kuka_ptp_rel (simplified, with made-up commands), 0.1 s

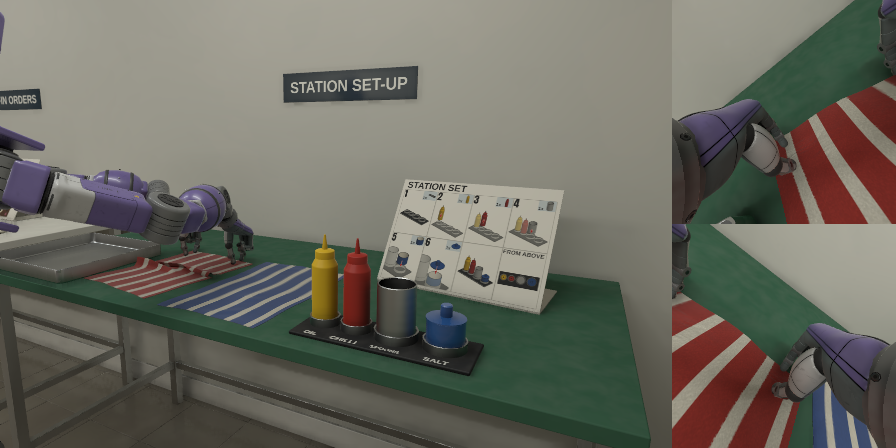R joints 97 27 -62 58 46 -60 31, 721 -202 15, 0 0 -100, 100 -2 0, 13, tips 15 26 124, 15 63 125, 6 44 74, -10 40 66. L joints 110 1 -91 39 58 -53 47, 726 -3 15, -1 0 -100, -100 3 1, 13, tips 14 -26 125, 15 -63 125, 6 -44 74, -10 -40 66. Torso joints 374. Base. Camera -380 -1129 402, 87 46 -19, 47 -88 0

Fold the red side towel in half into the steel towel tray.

R: PTP_REL {A1 0.51, A2 -1.08, A3 0.16, A4 -2.45, A5 0.38, A6 0.72, A7 -1.28}
R: GRIP(0.2)
R: SET_thumb({thumb_x -0.7, thumb_y -2.5, thumb_z -0.4})
R: SET_index({index_x 0.3, index_y -3.3, index_z -1.6})
L: PTP_REL {A1 -0.12, A2 -3.02, A3 1.10, A4 -6.37, A5 1.48, A6 1.36, A7 -3.99}
L: GRIP(5.6)
L: SET_thumb({thumb_x 1.2, thumb_y -1.5, thumb_z -1.1})
